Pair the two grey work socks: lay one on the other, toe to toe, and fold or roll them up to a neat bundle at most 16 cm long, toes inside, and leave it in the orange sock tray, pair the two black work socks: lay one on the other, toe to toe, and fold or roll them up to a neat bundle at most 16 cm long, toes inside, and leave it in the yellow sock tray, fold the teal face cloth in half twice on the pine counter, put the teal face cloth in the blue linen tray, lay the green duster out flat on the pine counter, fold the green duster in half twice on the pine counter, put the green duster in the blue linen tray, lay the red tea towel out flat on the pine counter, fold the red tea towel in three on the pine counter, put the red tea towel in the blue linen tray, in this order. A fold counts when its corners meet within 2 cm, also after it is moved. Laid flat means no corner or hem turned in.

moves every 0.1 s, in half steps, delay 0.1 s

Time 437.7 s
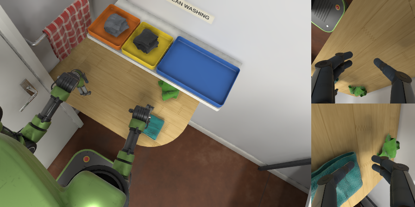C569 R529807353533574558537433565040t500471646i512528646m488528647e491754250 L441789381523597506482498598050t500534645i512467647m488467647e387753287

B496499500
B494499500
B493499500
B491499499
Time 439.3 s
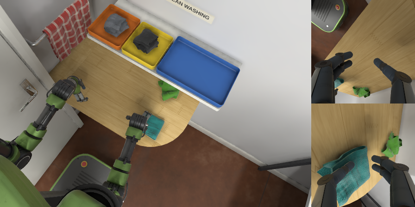C569 R526807343533574558537433565040t500471646i512528646m488528647e488754240 L438789371523597506482498598050t500534645i512467647m488467647e384753278

hold
B498500500
B498500500
B497500500
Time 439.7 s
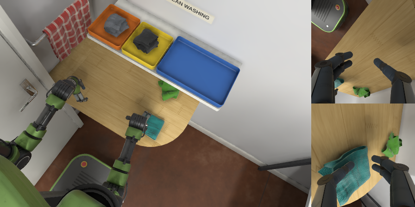C569 R525807343533574558537433565040t500471646i512528646m488528647e488754239 L437789371523597506482498598050t500534645i512467647m488467647e384753278

B497499500
B497499499
B497499499
B497500500
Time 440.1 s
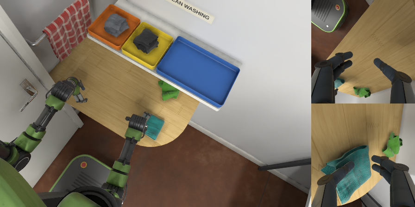C569 R525807341533574558537433565040t500471646i512528646m488528647e487754238 L437789369523597506482498598050t500534645i512467647m488467647e383753276

B496500500
B496500500
B495499500
B495499500
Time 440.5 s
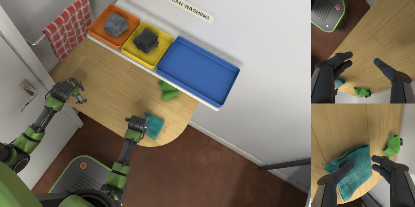C569 R524807340533574558537433565040t500471646i512528646m488528647e486754236 L436789368523597506482498598050t500534645i512467647m488467647e383753275

B495499500
B495499500
B495499500
B495499499
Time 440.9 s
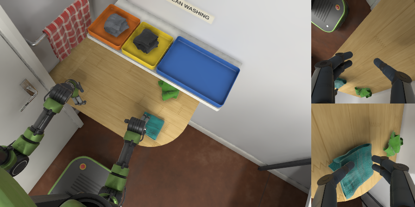C569 R524807338533574558537433565040t500471646i512528646m488528647e486754235 L436789366523597506482498598050t500534645i512467647m488467647e382753273

B495499499
B494499500
B494499500
B494499500
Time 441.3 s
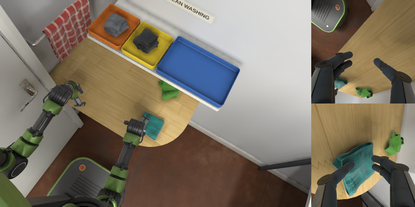C569 R523807336533574558537433565040t500471646i512528646m488528647e485754233 L435789364523597506482498598050t500534645i512467647m488467647e382753271

B495499500
B495499500
B495499499
B494500499
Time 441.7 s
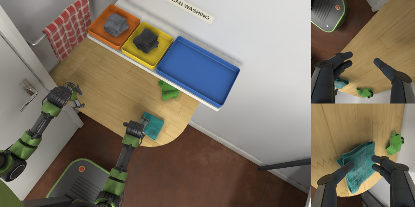C569 R522807333533574558537433565040t500471646i512528646m488528647e484754230 L435789362523597506482498598050t500534645i512467647m488467647e381753269

B494500500
B495499500
B495499500
B495499500
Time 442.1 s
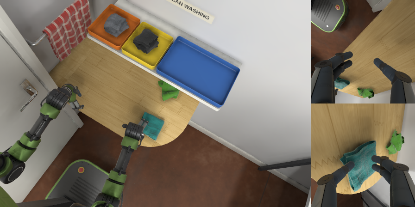C569 R521807331534574558537433564040t500471646i512528646m488528647e483754228 L434789359523597506483498598050t500534645i512467647m488467647e380753266

B495499500
B496499500
B496499500
B496500500
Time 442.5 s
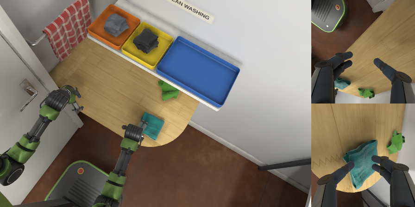C569 R521807329533574558537433564040t500471646i512528646m488528647e483754226 L433789357523597506483498598050t500534645i512467647m488467647e379753265

B496500499
B496500499
B496499500
hold
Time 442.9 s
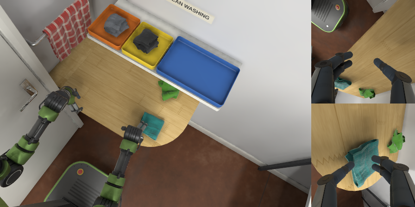C569 R520807328534574558537433564040t500471646i512528646m488528647e482754225 L433789356523597506483498598050t500534645i512467647m488467647e379753263

B498499500
B498500500
B498500500
B498500500
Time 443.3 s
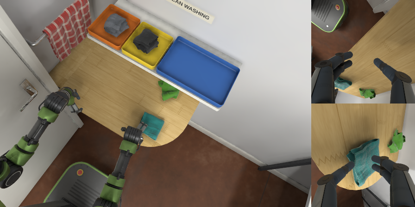C569 R520807327533574558537433564040t500471646i512528646m488528647e482754224 L432789355523597506483498598050t500534645i512467647m488467647e378753262

hold
hold
hold
B497499500
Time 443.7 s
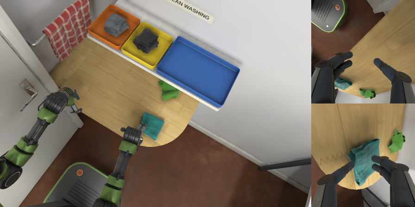C569 R520807326534574558537433564040t500471646i512528646m488528647e482754223 L432789355523597506483498598050t500534645i512467647m488467647e378753262

B493499499
B492499499
hold
hold
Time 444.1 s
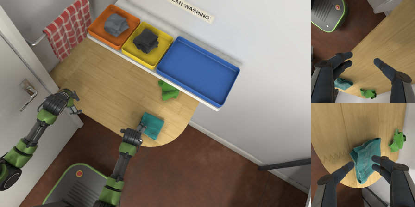C569 R519807324534574558537433564040t500471646i512528646m488528647e481754221 L432789352523597506483498598050t500534645i512467647m488467647e377753260

hold
hold
hold
hold
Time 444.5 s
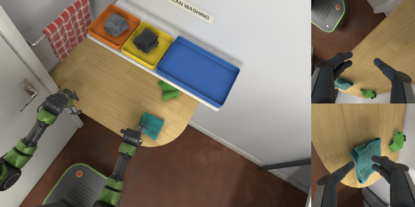C569 R519807324534575558537433565040t500471646i512528646m488528647e481754221 L432789353523597506483498598050t500534645i512467647m488467647e377753260

hold
hold
hold
hold
